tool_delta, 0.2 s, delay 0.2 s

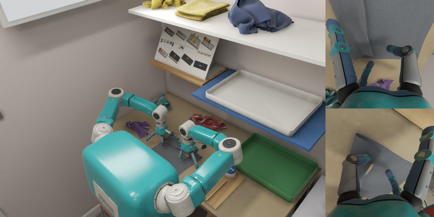R 53 1119 1043, 0 100 0, -92 0 -39, 45, tips 0 -29 123, 94 0 110, 0 29 123, -95 0 110. L -92 1115 1187, 0 100 0, -3 0 -100, 45, tips 0 29 123, 92 0 112, 0 -29 123, -96 0 108. Base. Camera 1153, -5 59 80, 100 8 0

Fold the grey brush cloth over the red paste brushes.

R503510501500500500501t500500500i502500499m500500500r498500499 L492507501500500500502t500500500i503500497m500499500r500500500
